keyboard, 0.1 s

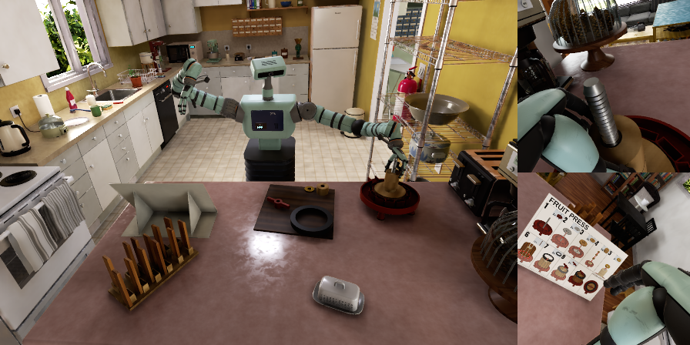R -367 458 1456, 0 100 0, -42 0 -91, 81, tips 13 -10 103, 18 89 104, 3 90 105. L 557 700 1164, -40 87 -29, -59 0 81, 35, tips 14 -7 105, 13 -72 106, 5 -38 52. Base. Camera 879, -3 50 87, 100 5 0

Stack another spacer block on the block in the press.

L> a1 x15 thumb -1 4 1 index 0 -4 1
